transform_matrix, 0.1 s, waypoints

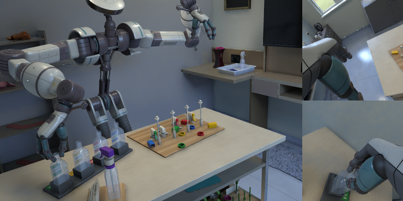R 655 -714 159, 0 0 -100, -2 -100 0, 14, tips 22 39 153, 33 74 155, 9 74 155. L 544 365 468, 0 0 -100, -100 0 0, 119, tips 21 14 152, 30 -130 154, 6 -130 154. Base. Camera 1637 -1059 656, -72 63 -31, 68 73 -9
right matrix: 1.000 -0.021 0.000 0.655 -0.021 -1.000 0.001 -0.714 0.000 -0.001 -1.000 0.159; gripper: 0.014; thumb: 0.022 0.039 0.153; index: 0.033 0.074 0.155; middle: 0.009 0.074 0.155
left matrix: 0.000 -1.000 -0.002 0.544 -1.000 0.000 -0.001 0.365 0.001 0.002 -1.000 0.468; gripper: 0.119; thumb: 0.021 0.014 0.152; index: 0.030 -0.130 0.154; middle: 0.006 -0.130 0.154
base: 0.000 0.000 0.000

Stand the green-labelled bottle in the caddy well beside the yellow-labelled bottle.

right matrix: 1.000 -0.017 0.000 0.655 -0.017 -1.000 0.000 -0.714 0.000 0.000 -1.000 0.158; gripper: 0.017; index: 0.033 0.075 0.155; middle: 0.009 0.075 0.154
left matrix: 0.000 -1.000 0.000 0.545 -1.000 0.000 0.000 0.365 0.000 0.000 -1.000 0.467
